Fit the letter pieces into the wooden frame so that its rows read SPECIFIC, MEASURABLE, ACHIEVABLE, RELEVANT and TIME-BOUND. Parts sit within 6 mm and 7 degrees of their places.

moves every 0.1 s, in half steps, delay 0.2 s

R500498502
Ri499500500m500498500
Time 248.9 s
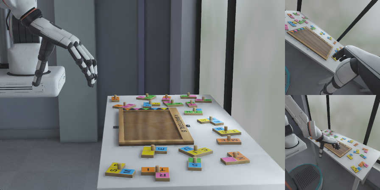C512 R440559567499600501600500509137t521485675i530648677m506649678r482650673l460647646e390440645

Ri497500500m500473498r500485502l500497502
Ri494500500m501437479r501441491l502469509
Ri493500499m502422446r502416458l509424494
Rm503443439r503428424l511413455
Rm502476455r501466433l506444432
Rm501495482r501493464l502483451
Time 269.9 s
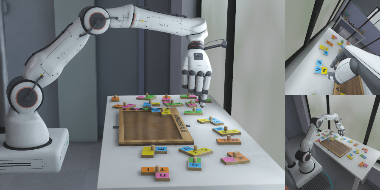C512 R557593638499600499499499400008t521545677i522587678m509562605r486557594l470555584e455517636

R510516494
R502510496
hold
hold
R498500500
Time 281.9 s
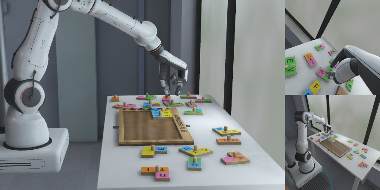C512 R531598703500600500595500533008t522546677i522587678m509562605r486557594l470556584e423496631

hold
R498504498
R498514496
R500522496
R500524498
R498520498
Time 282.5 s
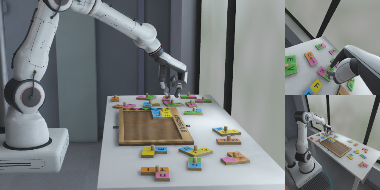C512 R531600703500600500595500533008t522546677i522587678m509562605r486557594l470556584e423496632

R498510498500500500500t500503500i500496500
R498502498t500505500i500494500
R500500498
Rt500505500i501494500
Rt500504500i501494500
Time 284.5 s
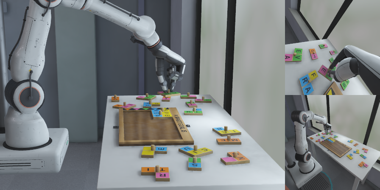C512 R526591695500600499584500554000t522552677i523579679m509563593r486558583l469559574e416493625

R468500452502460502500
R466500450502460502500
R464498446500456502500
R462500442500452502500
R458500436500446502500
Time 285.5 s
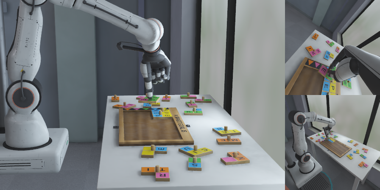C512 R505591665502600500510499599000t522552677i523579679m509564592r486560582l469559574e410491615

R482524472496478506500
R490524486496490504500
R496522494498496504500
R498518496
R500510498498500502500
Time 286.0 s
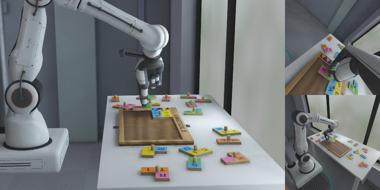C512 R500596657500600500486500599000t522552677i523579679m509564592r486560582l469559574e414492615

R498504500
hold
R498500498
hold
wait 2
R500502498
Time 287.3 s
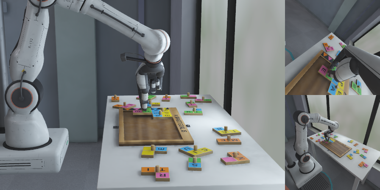C512 R500600656499600499485501599000t522552677i523579679m509564592r486560582l469559574e417492615

R500504500
R498504500
R498504500
R498504500
hold
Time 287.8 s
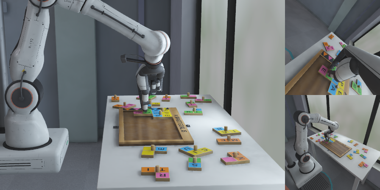C512 R500601657500600499485501599000t522552677i523579679m509564592r486560582l469559574e418493615

hold
Rt502507498i501494498
Rt501503499i501497499
Rt500499500i500501500
hold
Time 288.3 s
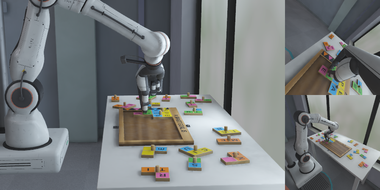C512 R500602657500600499485501599000t522552677i523579679m509564592r486560582l469559574e418493615

Rt499498500i499502500
Rt500498500i500502500
R500500498t500496500i500504500
Rt500495500i499507500m500500503r500498504l500499502
Rt500497500m500498509r500496505l501496505
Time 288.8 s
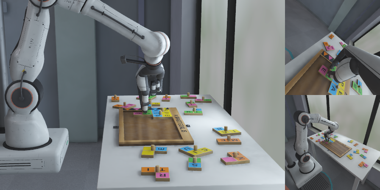C512 R500602657500600499485501599003t522549677i523581679m509564592r486560582l469559574e418493615

Ri499503500r500496506
Rm499501505r500499507l500499503
Rm499500503r500501505l501500502
Ri500500499m500500503r500501505l501500502
R498492500m500500503l501500502
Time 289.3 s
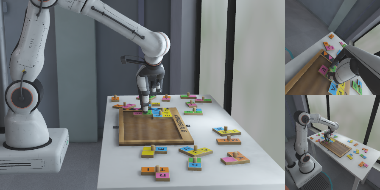C512 R500602657500600499485501599009t522545677i522587679m509563600r486556590l469556579e418493615

R498482498m500500503l500500503
R498470498
R498460496l500500503
R498460486500506500500m500500501
R500466470500514500500
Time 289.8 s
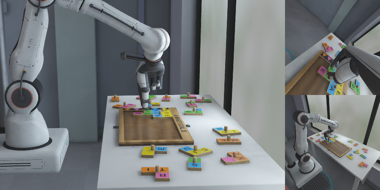C512 R500598657500600499485501599009t522545677i522587678m509562605r486557594l470555583e416492615

R502476444502524502500
R506488418500534502500
R508498396500544500500
R506500384500550500500
R506500376498552500500
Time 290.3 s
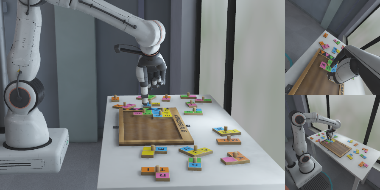C512 R501591642499600500507500600009t522545677i522588678m509562605r486557594l469555585e409491613

R508500376496552500500
R508498378496552500500
R506500374496554500500
R508500376498552500500
R508500378496552500500
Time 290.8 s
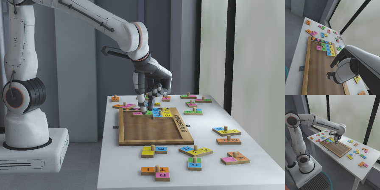C512 R503591609499600501554499584009t522545677i522588678m509562605r486557594l470555585e400490611

R508500376496554500500
R508498376496554500500
R508498374496552500500
R510498374496552500500
R508500378496552500500
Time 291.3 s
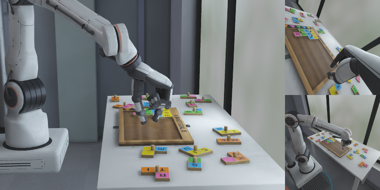C512 R505591576499600502588500547009t522545677i522588678m509562605r486557594l470555585e400490610

R508500378494554500500
R508498378494554500500
R510498376496554498500
R510500378496552498500
R508504384496550500500
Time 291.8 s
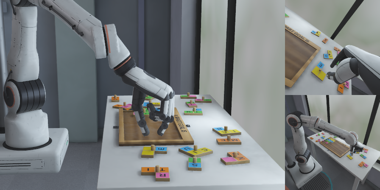C512 R507591542499600502600501499009t522545677i522588678m509562605r486557594l470555585e405491605

R508510396496546500500
R508518418494536500500
R506522446494524500500
R504522472496512500500
R502516490496504500500
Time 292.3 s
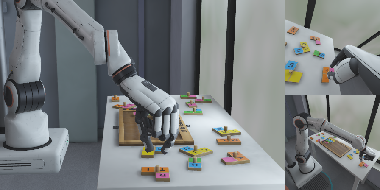C512 R509595515500600502591501460009t522545677i522588678m509562605r486557594l470555585e412493595

R502508500
R502502502
R500500502
hold
hold
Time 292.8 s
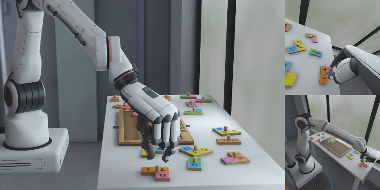C512 R510598512500600501590501456009t522545677i522588678m509562605r486557594l470555585e414494593

hold
hold
hold
R500500502
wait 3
R498506502500502500500
R496514502
R498522502
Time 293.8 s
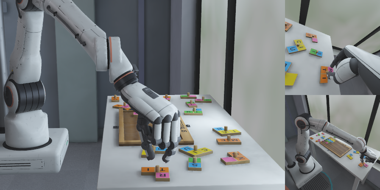C512 R510598512500600501590501456009t522545677i522588678m509562605r486557594l470555585e414494593

R498524502
R498520502
R498512502t500504499i500498500
R500504502t499507499i500496500
R500500502
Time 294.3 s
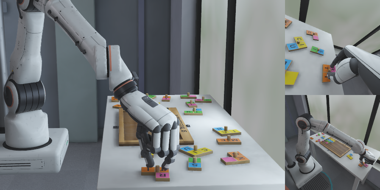C512 R509604513499600501590501456009t522545677i522588678m509562605r486557594l470555585e415494592

Rt500504500i501496500
Rt500503500i500496500
Rt500503500i500496500
Rt500499500i499500500
Rt501503499i501497499m500500499r500500499l501500499
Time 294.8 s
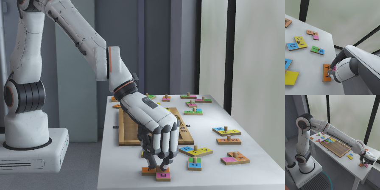C512 R509604513499600501590501456000t521552676i522582678m509562605r486557594l470555585e415495592

R500498500t501505498i501495498m500499495r500500496l501501496
R498488500
R498474502t500506499i500495499m500500495r500500496l501501496
R498458504m500500495r500500496l501501497
R498450510500496500500r500500496l500501497
R496452528500490500500t501506498i501494498m500500496r500501496l500500497
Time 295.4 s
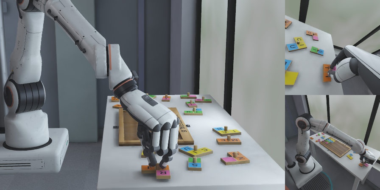C512 R509602513500600501590501456000t521553676i523581678m509561601r486557590l470556581e414494593

R492458548500484500500m500500496r500501496l500501497
R488476576500476500500
R484490600500468500500m500501496r499501497l500501497
R482498616502464500500
R480500622502462502500r499502498
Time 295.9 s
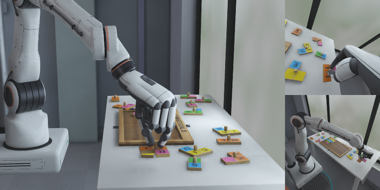C512 R508591523500600500594500467000t521553676i523581678m509562594r486558584l470558576e408492600

R482500624502460502500
R482500626504458500500
R480500624504460500500
R480502622504460502500
R482500622504460502500
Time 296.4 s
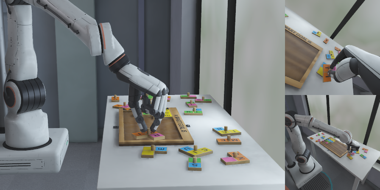C512 R503591555500600499600500502000t521553676i523581678m509563592r486559581l469558574e396490613

R482500624504460502500
R480500622504460500500
R480502624504460500500
R482500624504460500500
R482500626504460502500
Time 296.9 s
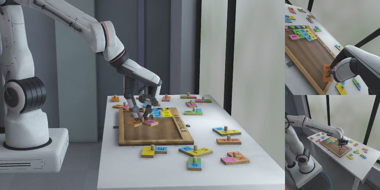C512 R498591589500600499592501538000t521553676i523581678m509563592r486559581l469558574e384491619

R482500622504460502500
R480500624504460500500
R480500624504460500500
R480500624504460500500
R482502620504462502500
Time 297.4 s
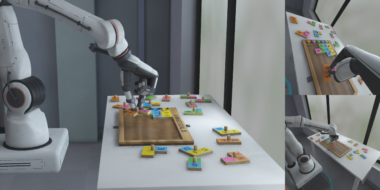C512 R493591622500600498572502569000t521553676i523581678m509563592r486559581l469558574e377492617

R482504616504462502500
R486508598506468500500
R488516574506476500500
R492520546504486500500
R496522522504494500500
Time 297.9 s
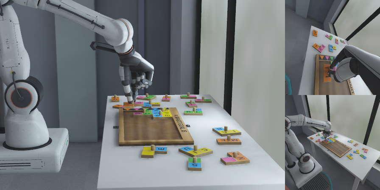C512 R488592653499600498544502590000t521553676i523581678m509563592r486559581l469558574e382491611

R498522508
R500518502
R500510500
R500506498
hold
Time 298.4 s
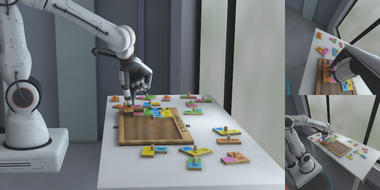C512 R487598660499600499537501593000t521553676i523581678m509563592r486559581l469558574e387490611

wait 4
R500500498
hold
hold
hold
R498498498500502502500
R498498498500506504500
R498500498498506502500
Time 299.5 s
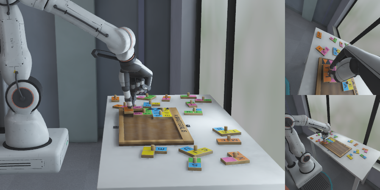C512 R487599659499600500538501593000t521553676i523581678m509563592r486559581l469558574e388490611

R498502498
R498504498
R500506498
R502506498
R502502496
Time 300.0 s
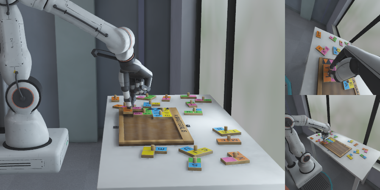C512 R487599659498600499541502591000t521553676i523581678m509563592r486559581l469558574e387490611

R502502496
R500504498
R500506500
R498504500
R498504500
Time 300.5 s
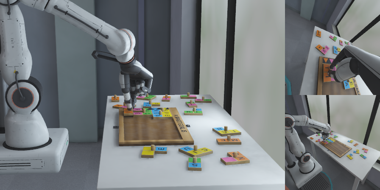C512 R487601659498600499541502591000t521553676i523581678m509563592r486559581l469558574e388490611

R498504500
hold
hold
hold
Rt500503499i500497499
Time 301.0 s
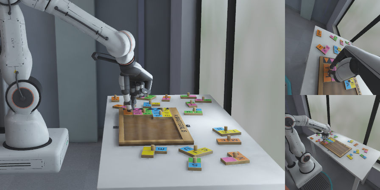C512 R487602659498600499541502591000t521553676i523581678m509563592r486559581l469558574e389490611

Rt499500500i500499500
Rt500499500i500501500
Rt500498500i500502500
Ri500503500
Rt500497500i499503500
Rt500496500i499504500m500500501r500500501l500500501
Rm500497505r500498506l501498505
Rm500497506r500499506l500499505
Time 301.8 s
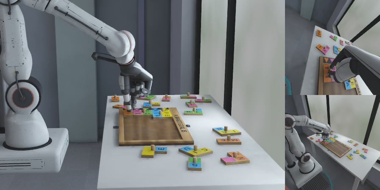C512 R487602659498600499541502591002t521550676i523583678m509563592r486559581l469558574e389490611

Rt501499500i500502500m500497506r500499504l500499503
R500494498i500501500m500498505r500500503l500500502
R500486498m500500503r500500503l501500502
R500474500t500499500m499500503r500500503
R500464500m499501503r500500503l501500502
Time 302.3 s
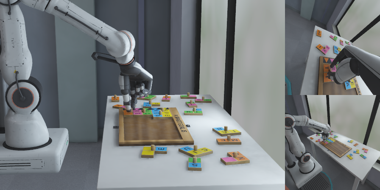C512 R487602659498600499541502591006t521547676i522587678m510559599r486558587l469557579e389490611

R506460504r500500503l500500502
R518464512m500501502r500500503l500500502
R542474526m500502502l500500502
R564488542502498502500r500499501
R582496556m499502502l501499501
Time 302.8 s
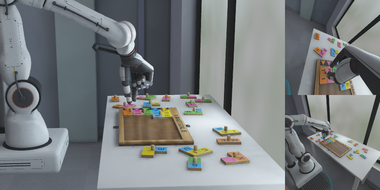C512 R489593660498600499541502591007t521546676i522587678m509560603r486558592l469557582e387491611

R596498564500498498500l501499501
R600498566
R602498568502498496500
R604498568504498496500
R602498568504498496500i501500500
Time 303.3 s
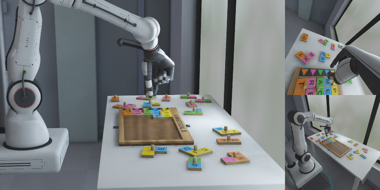C512 R512591675497600498539503592008t521546676i522587678m508562605r486557594l470556584e412491617

R600500566504498496500
R598504564
R590510558502498496500
R574516548502498494500
R550520534
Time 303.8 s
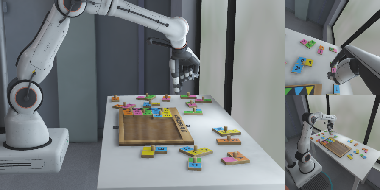C512 R540592693497600498537503593008t521546676i523587678m508562606r486557594l470556584e439502628

R526520518
R512514506
R504508500
R500504498
hold
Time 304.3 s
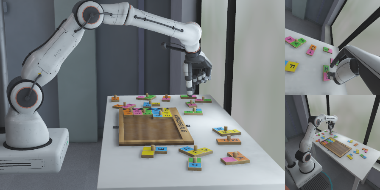C512 R552597702499600499536502593008t521546676i523587678m508562606r486557594l470556584e450511633

hold
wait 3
R498496498
Ri499500500
hold
hold
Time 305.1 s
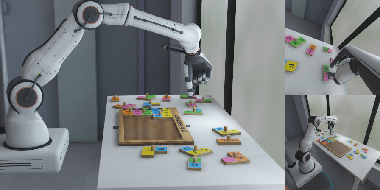C512 R552598702500600499536501593008t521546676i523587678m508562606r486557594l470556584e450511633

R498506496
R498514496
R498522496
R498524498
R498520498
R498512498502500500500t500502500i501498500m499500500
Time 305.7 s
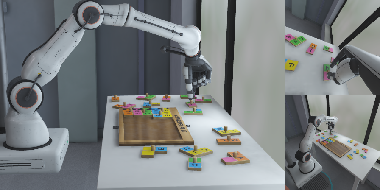C512 R552601701500600499536501593008t521546676i523587678m508562606r486557594l470556584e451512633

Rt500504500i501496500
Rt500504500i501496500
Rt500504500i501496500
Rt500504500i501496500
Ri500496500
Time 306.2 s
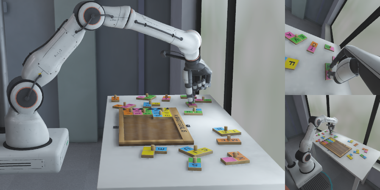C512 R552604701500600500536500593003t521549676i524584678m507562606r486557594l470556584e451512633

Rt500504500i500496500
Rt500502499i499498499m501500499
Rt501505498i500495498m501500496r500501497l500500497
Rm501500495r500500496l501500496
R500496498t501506498i500494498m501500495r500500496l501501496
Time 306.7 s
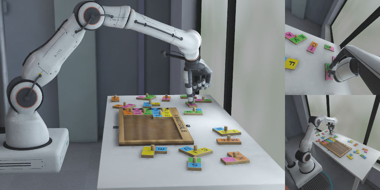C512 R552604701500600500536500593000t521552677i524581679m507562605r486557594l470556584e451512633

R500486498m501500496r500500496l501501496
R498474498t500506499m501500496r500500496l501501497
R496456496m500500496r500501496l500501497
R494448492500504500500m500500496r500501496l500501497
R482448480500514500500m500500496r500501496l500501497
